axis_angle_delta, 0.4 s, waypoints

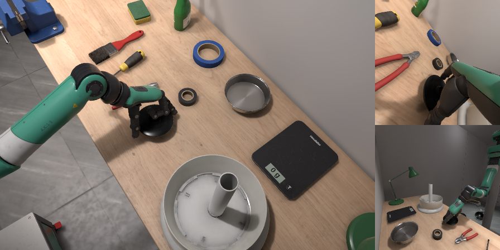R 811 -2 35, 0 -34 -94, 100 0 0, 82, tips 21 -10 153, 22 129 153, 9 54 89. Camera 612 -419 837, 30 38 -87, 82 -58 3

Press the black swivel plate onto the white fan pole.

position: -0.1 -3.7 7.4; rotation: 0.03 -1.00 -0.01 1.0; gripper: 6.7; thumb: 0.0 0.9 0.2; index: 0.0 -1.0 0.3; middle: 0.0 0.0 -0.2
